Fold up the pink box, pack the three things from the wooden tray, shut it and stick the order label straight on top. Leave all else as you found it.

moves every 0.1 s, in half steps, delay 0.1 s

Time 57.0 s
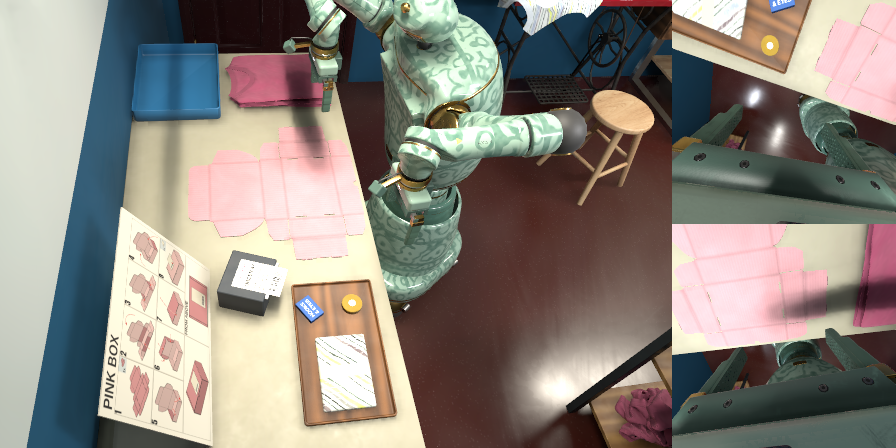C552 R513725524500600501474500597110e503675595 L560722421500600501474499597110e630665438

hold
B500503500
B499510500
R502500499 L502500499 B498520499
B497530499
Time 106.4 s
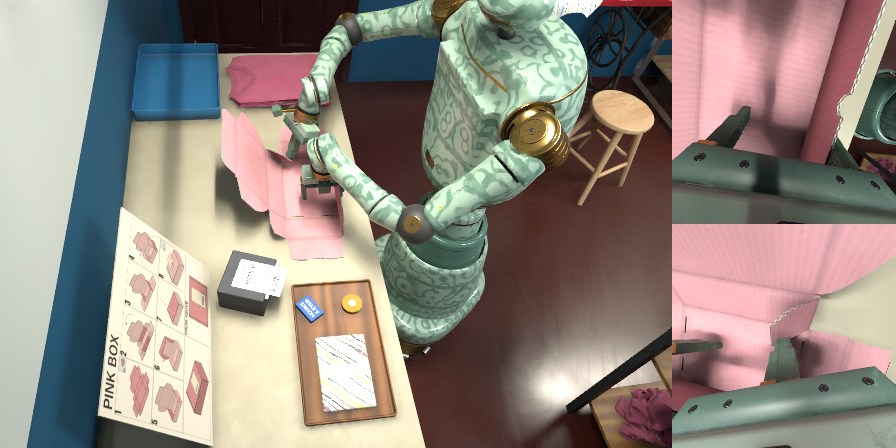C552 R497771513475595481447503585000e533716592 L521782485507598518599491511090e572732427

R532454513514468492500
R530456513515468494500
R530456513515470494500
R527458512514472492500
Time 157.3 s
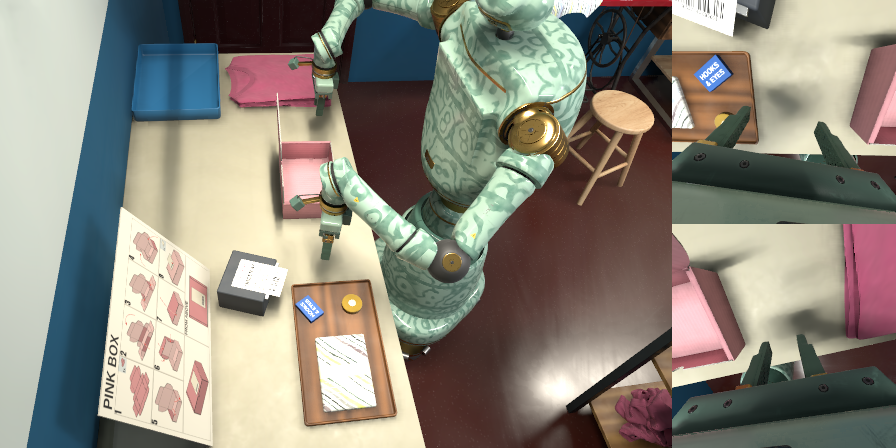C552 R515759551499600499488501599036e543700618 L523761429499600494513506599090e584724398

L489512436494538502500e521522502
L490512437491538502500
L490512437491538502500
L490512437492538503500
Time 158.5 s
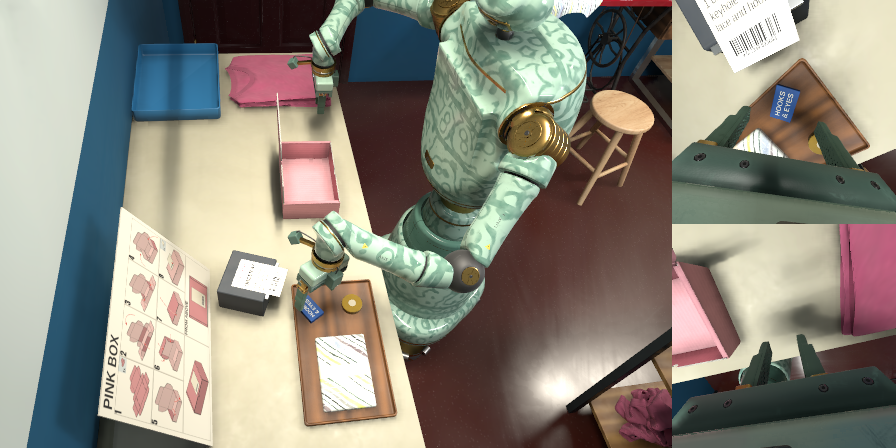C552 R516759552501600500488500599036e544699619 L518768396491599488573515566090e593729395

hold
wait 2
L503498500
hold
hold
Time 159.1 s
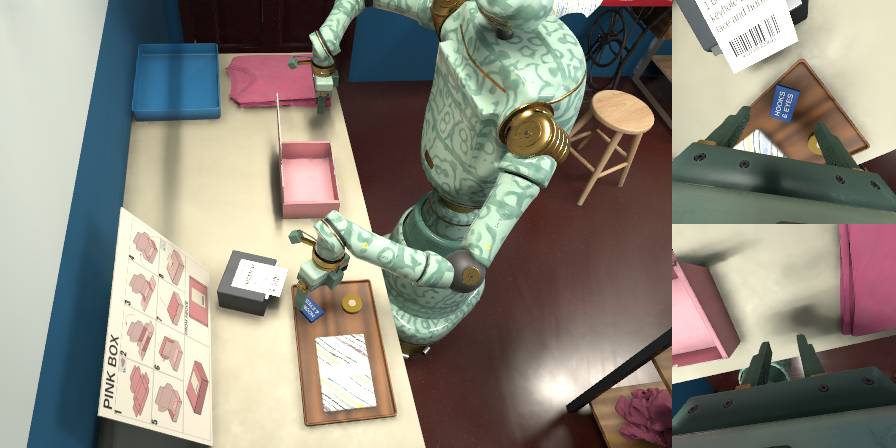C552 R516759552501600500488500599036e544700618 L518768396490599488573515566090e594729395

L502498499
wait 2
L495534496503502500470
L488568494506504501500
L489570496e502524523
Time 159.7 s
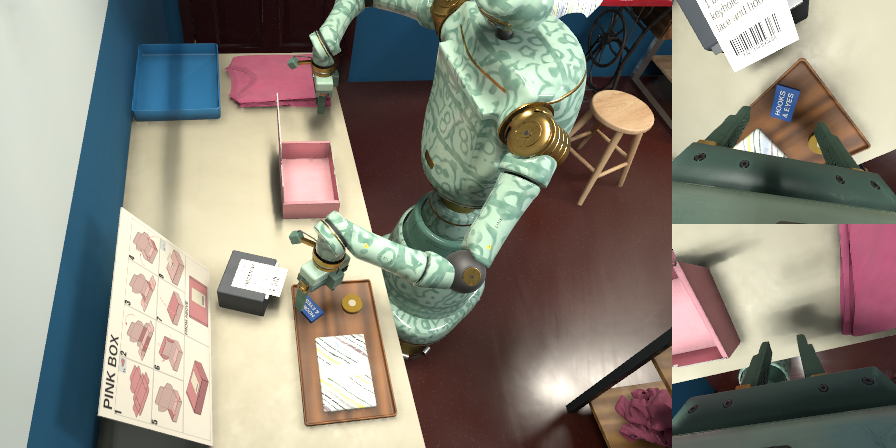C552 R516759552501600500488500599036e544700619 L517773396490599489574514566070e594731397

L494546495e503518518
L499522498
L500508500
hold
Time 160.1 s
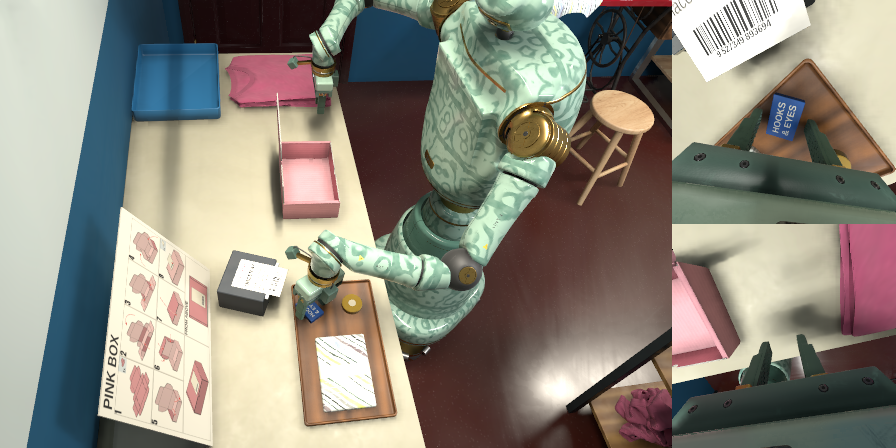C552 R516759552501600500488500599036e544699618 L516781395490599491574514565060e594733399

L500500500501500502500
hold
hold
L500498500500500500477
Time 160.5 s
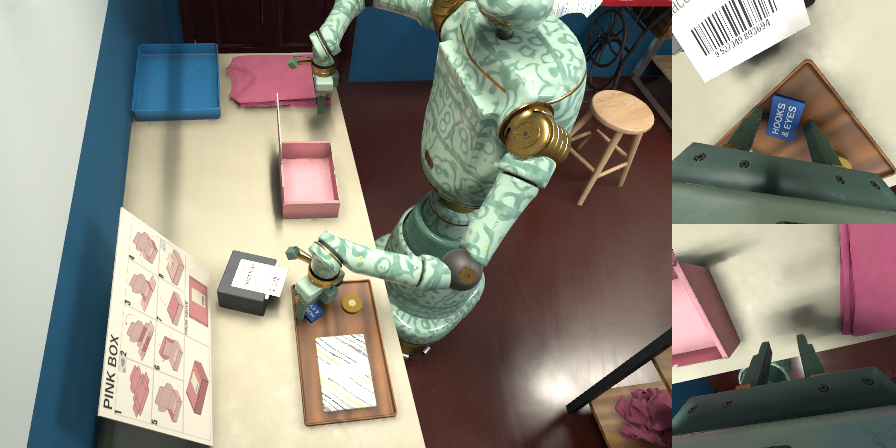C552 R516759552501600500488500599036e544699618 L516781395489599491574514565060e594733399

hold
hold
hold
L503492500
L508454504
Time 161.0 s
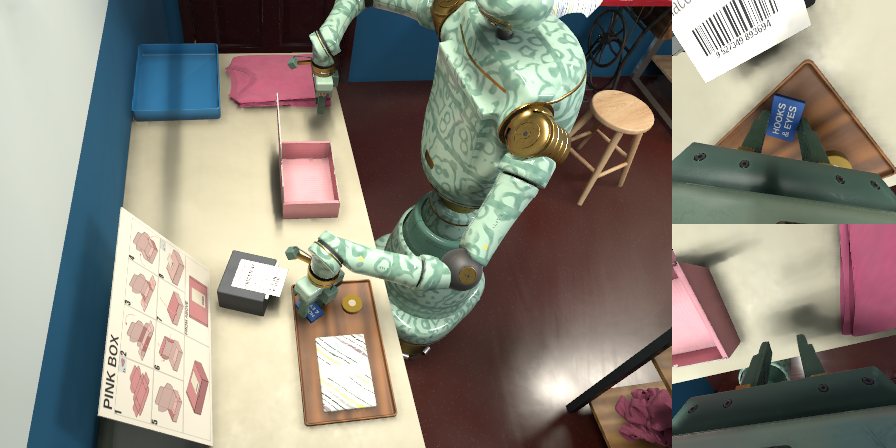C552 R516759552501600500488500599036e544699618 L516781395489599491574514565039e594733399

L511412512
L513396530500506497500
L514410552502514496500
L511444582502524493500
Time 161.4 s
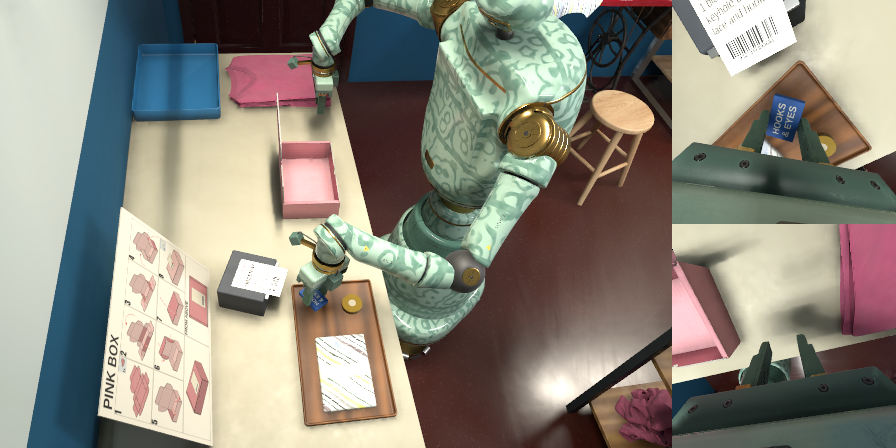C552 R516759552501600500488500599036e544699618 L518767398489599491575514564039e594730396

L508476604502532493500
L506492618504536492500e468502527
L507496622504536492500e462494526
L506496621504536492500e457484522
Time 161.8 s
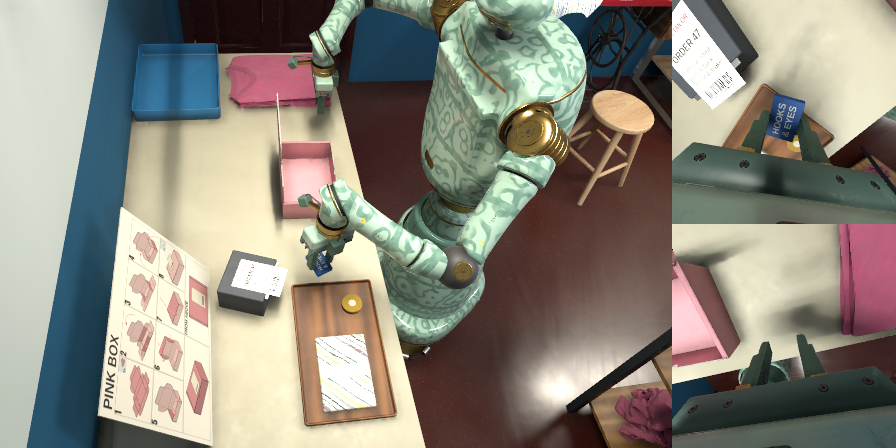C552 R516759552501600500488500599036e544699618 L519759420493600495589509545039e587727399

L506498618504536492500e454486529
L505498616504536492500e451492542
L504498619504532492500e448486544
L498498617504524495500
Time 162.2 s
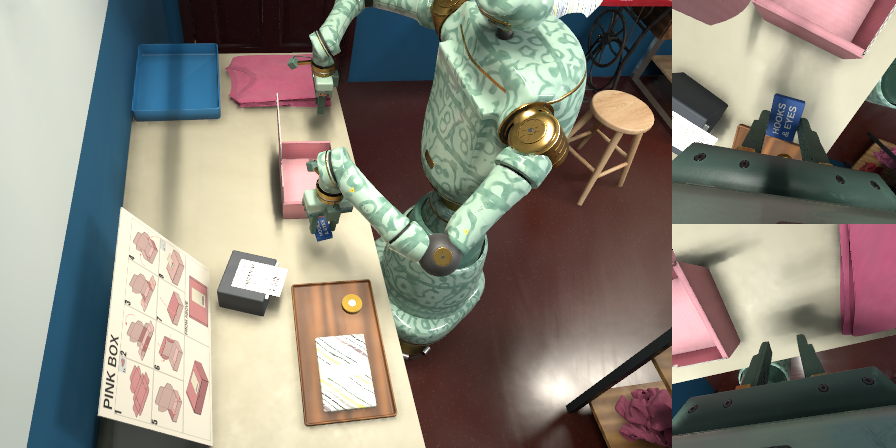C552 R516759552501600500488500599036e544699618 L520759441497600498597504524039e579725404

L492498616504516495500
L485500614
L481500614e458498587
L479500616501500502500e462500593
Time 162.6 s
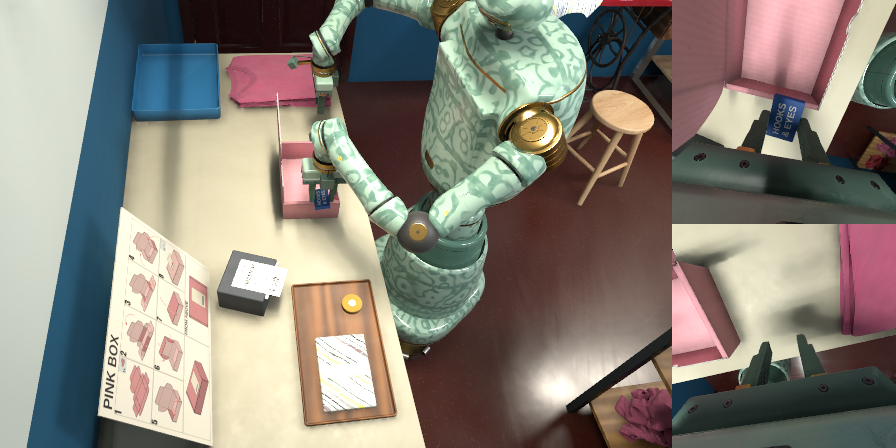C552 R516759552501600500488500599036e544699618 L518759465501600500599499512039e568722417

L480500613e469498596
L480502613e473494600
L478504611e480492603
L481524602e493500598
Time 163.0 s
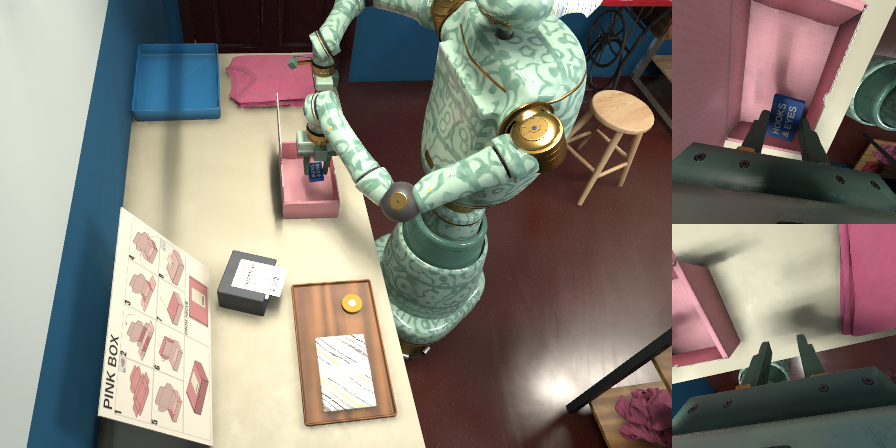C552 R516759552501600500488500599036e544700618 L514760492501600499599499512039e560721442

L484550585e506508588
L490582550
L496600521
L498584501
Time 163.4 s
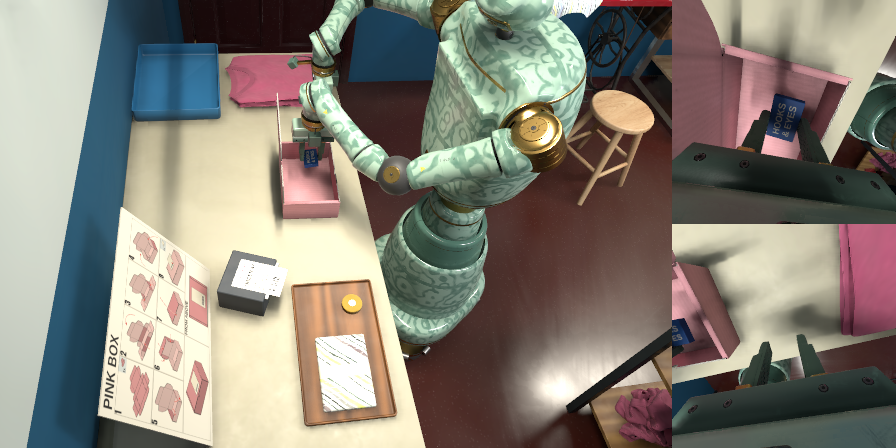C552 R516759552501600500488500599036e544699618 L511772507501600499599499512039e562724456

L499554498
L499526498
hold
hold
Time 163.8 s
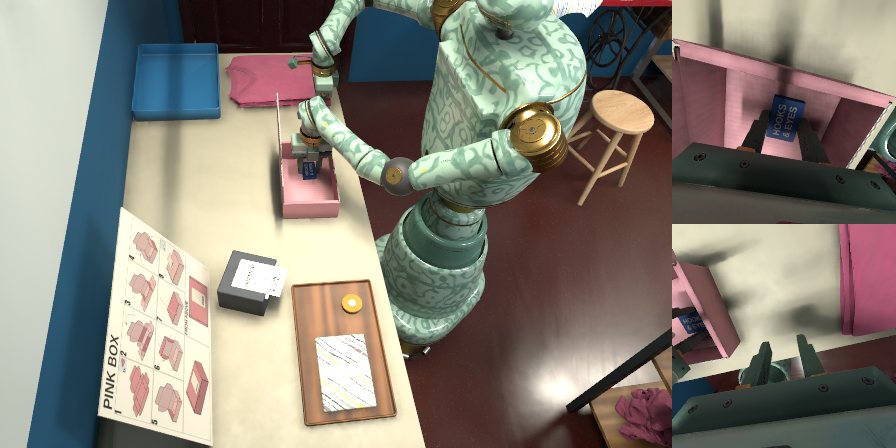C552 R516759552501600500488500599036e544699618 L511782507500600500599500512039e564726457

hold
L500500500
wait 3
L502500499500500500530
hold
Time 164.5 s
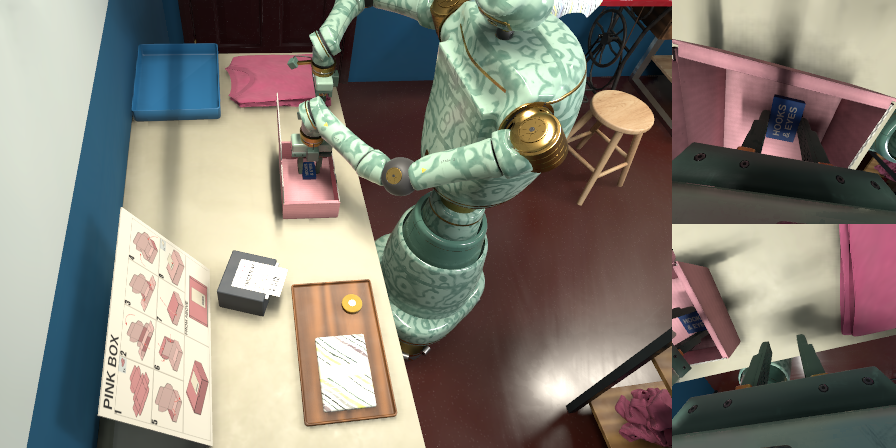C552 R516759552501600500488500599036e544699618 L511782507500600500599500512041e564726457

hold
L500498500
hold
L502468499
L502426496
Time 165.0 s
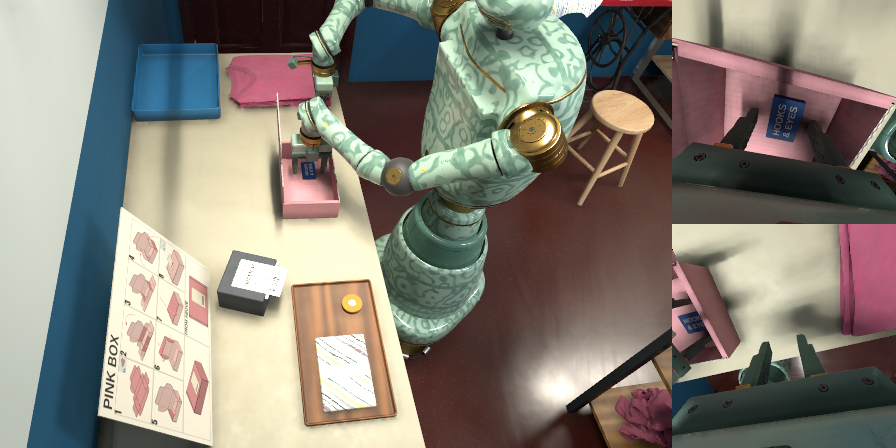C552 R516759552501600500488500599036e544700618 L511781507500600500599500512069e564725457

R502498499 L506402481
L511404462
L517432432
L523468408
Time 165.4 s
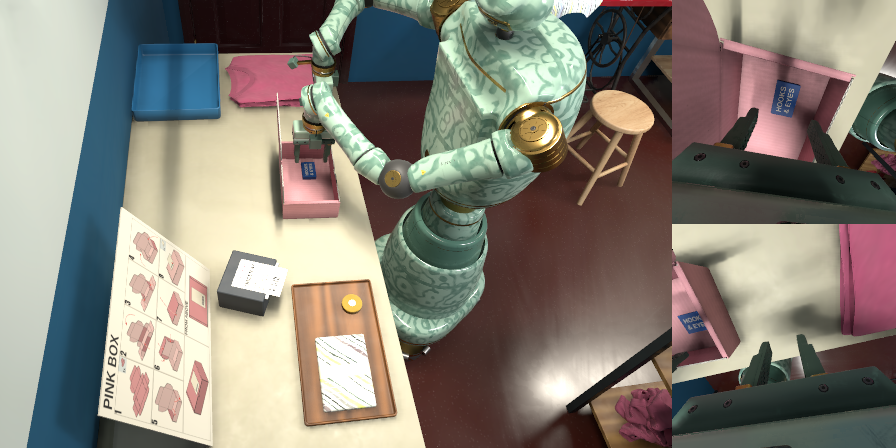C552 R516759552501600500488500599036e544699618 L512765503499600500599501512069e561723451

L527492392
L527498390
L528500387
L529502388e539508406
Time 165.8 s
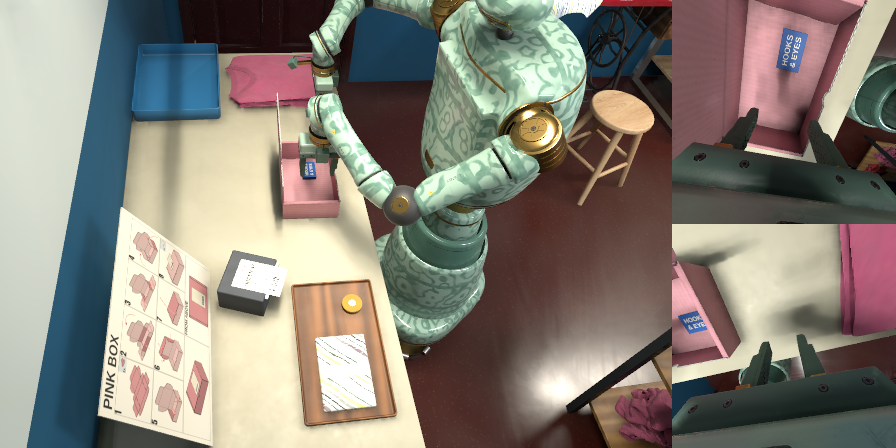C552 R516759552501600500488500599036e544699618 L516761483499600500599501512069e564724431

L529502388499498498500e544508412
L527502390499494498500e548504417
L526502395499484498500e550498423
L526502405499472498500e548494431
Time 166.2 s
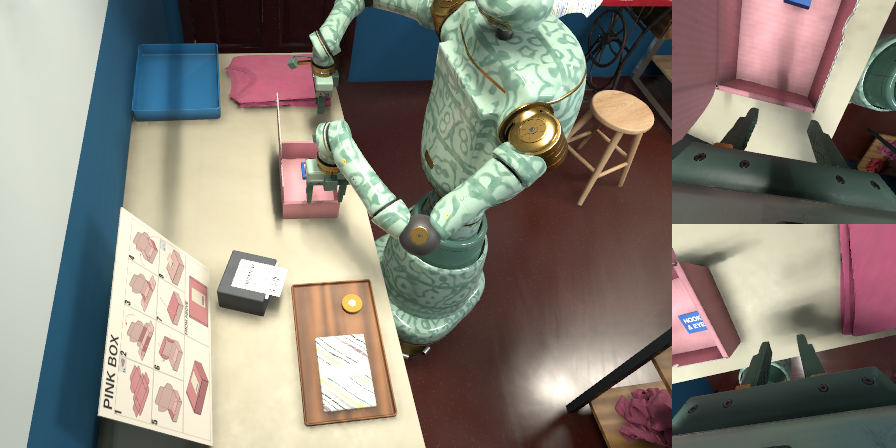C552 R516759552501600500488500599036e544699618 L522761458499600500599500515069e576726409

L527502422499464498500e542492443
L522502436502462499500
L519502446502462499500
L519504448499462498500
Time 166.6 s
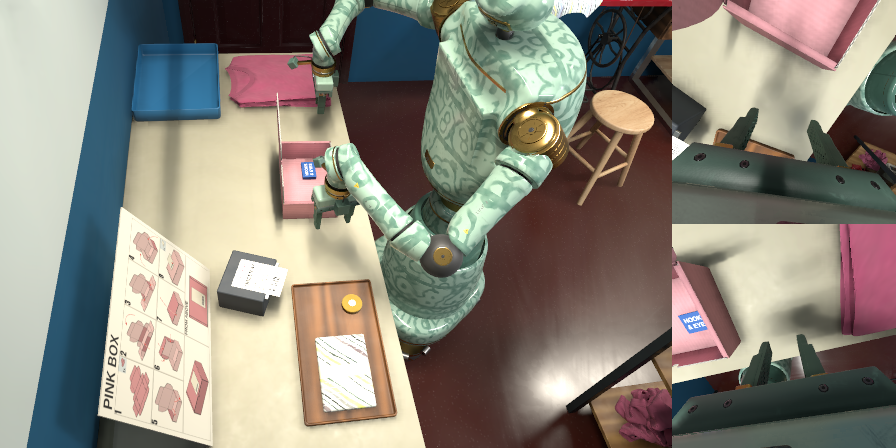C552 R516759552501600500488500599036e544699618 L527761442500600501592500539069e584724398

L519502448499462498500
L519502448500462500500
L518502447500462500500
L518504447500462500500e535496474
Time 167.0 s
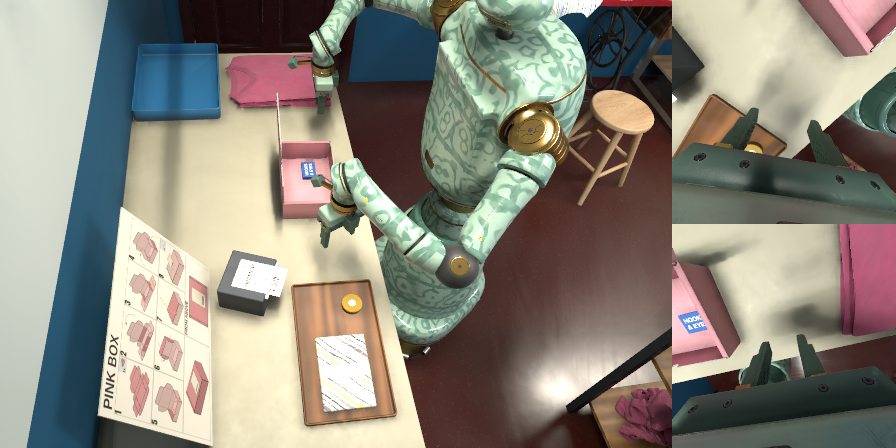C552 R516759552501600500488500599036e544699618 L531762432500600500578500563069e591722391

L519502448502462499500e535496476
L519502448502462499500
L519502448500462500500
L519502448500462500500
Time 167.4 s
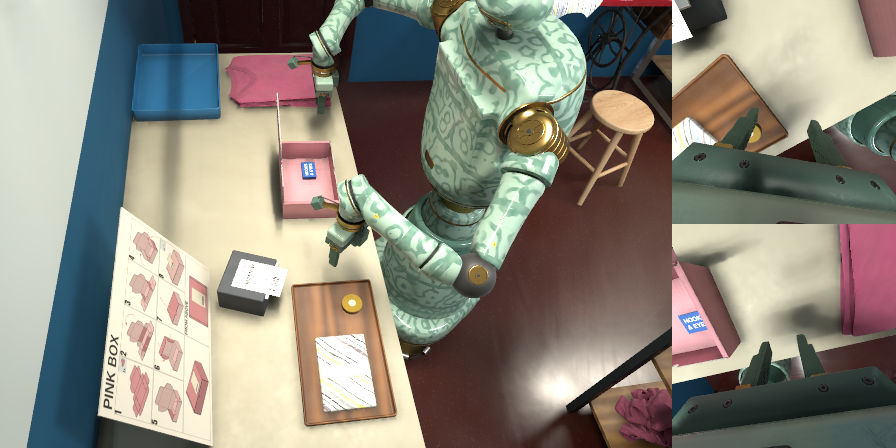C552 R516759552501600500488500599036e544699618 L534763421500600501558499582069e598720386

L517502450500462500500
L517502450500462500500
L517504450500462500500
L519504448500462500500
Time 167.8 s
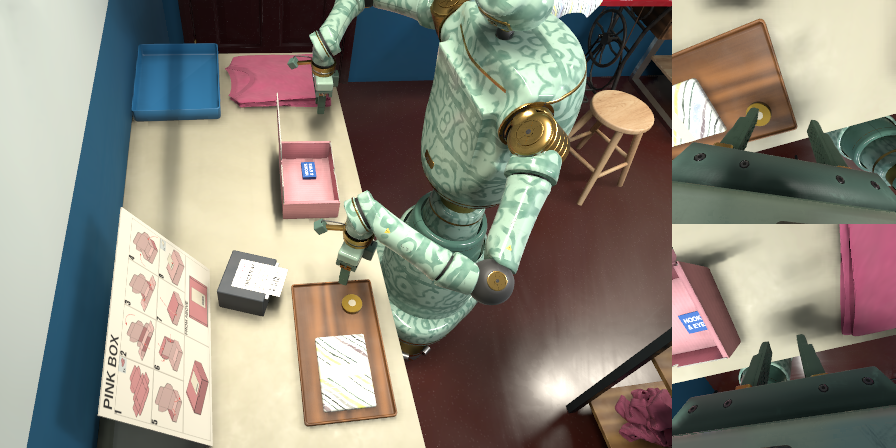C552 R516759552501600500488500599036e544699618 L538763410500600500533500594069e605717381

L517520452500466500500
L514540459500470500500
L509538476500482500500
L504518489500492500500
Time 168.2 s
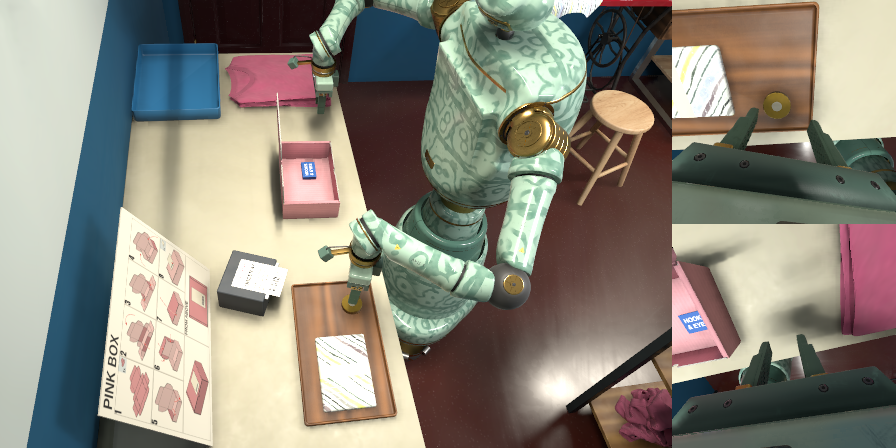C552 R516759552501600500488500599036e544699618 L541769401500600500510500600069e611717380

hold
hold
L501530494e504522512
L500558490
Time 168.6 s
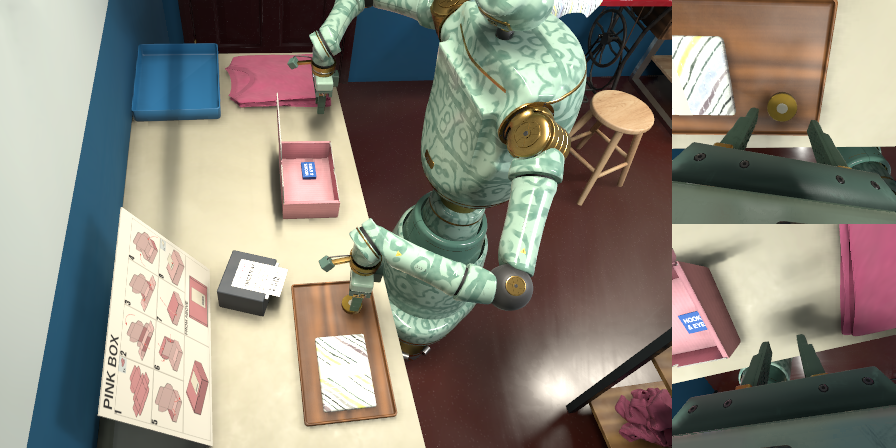C552 R516759552501600500488500599036e544699618 L541770400500600500508500600069e611719380

L500562493
L499544498
L500522500
hold
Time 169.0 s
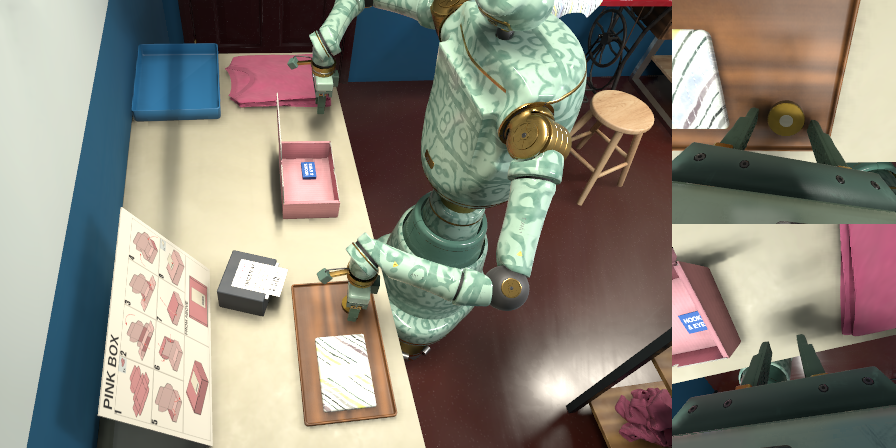C552 R516759552501600500488500599036e544699618 L541782399500600501508499600069e612724383

hold
hold
L500500500500500500477
hold
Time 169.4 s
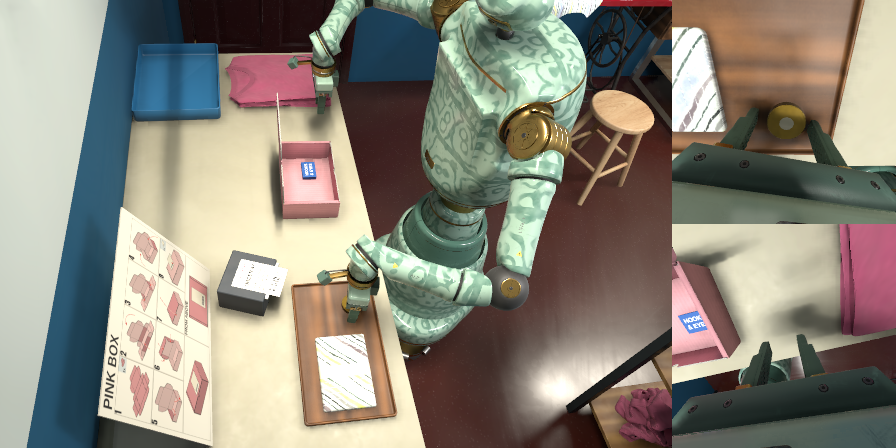C552 R516759552501600500488500599036e544699618 L541782399500600500508500600064e612724383

hold
hold
L500492500
L501456502
L502418503
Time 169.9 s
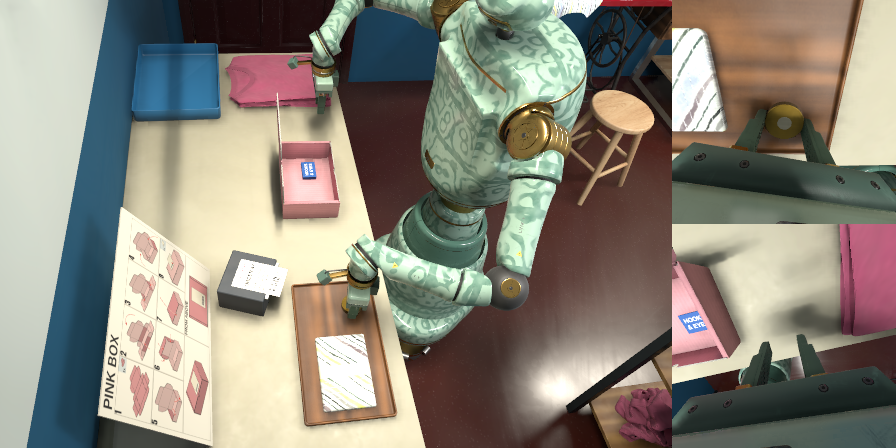C552 R516759552501600500488500599036e544699618 L541779399500600500508500600049e612722382

L498402514
L491408532
L478438561
L469468586
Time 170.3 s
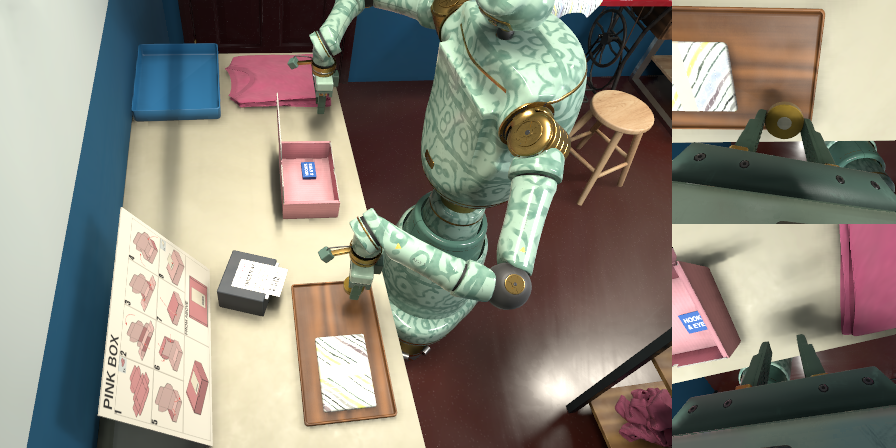C552 R516759552501600500488500599036e544699618 L540762403499600500508500600049e609716379

L463488598e429516536
L461494602e427518542
L462496603e428514547
L463494600e429508548
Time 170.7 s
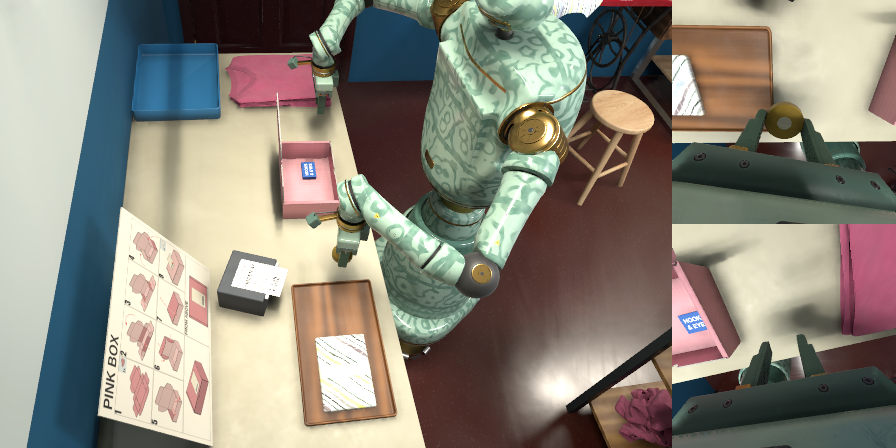C552 R516759552501600500488500599036e544699618 L531760426500600500508500600049e591718388

L463494600503500500500e431506554
L464496602e432504559
L464496599e435502564
L467496602e437502570
